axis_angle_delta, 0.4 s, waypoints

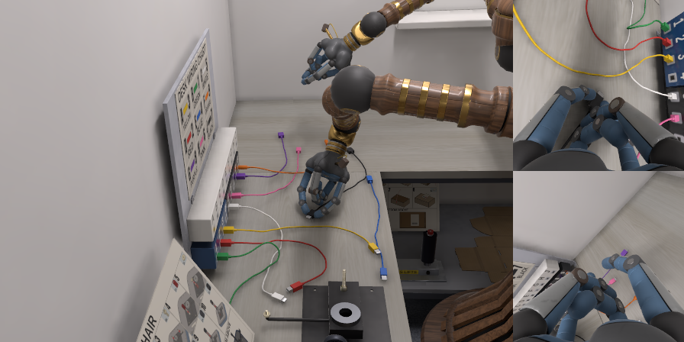R 702 -466 244, 78 5 -63, -63 -4 -78, 0, tips 0 27 137, 22 0 179, 0 -26 94, -23 1 179. L 643 14 19, 31 62 -72, 33 64 70, 0, tips 0 -26 137, 18 -2 179, 0 26 94, -17 -2 178. Base. Camera 508 1443 962, 17 -86 -49, -98 -17 -6

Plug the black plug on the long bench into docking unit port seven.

right position: 0.0 0.0 0.0; thumb: 0.0 0.8 -1.6; index: 0.0 0.0 -0.1; middle: 0.0 0.1 1.7; ring: -0.1 0.1 0.0
left position: -0.1 -0.1 -0.2; rotation: -0.89 -0.33 -0.31 0.2; thumb: 0.0 -0.8 -1.5; index: -0.3 0.1 -0.3; middle: 0.0 -0.1 1.6; ring: 0.1 0.0 -0.3
base: 0.0 0.0 0.0
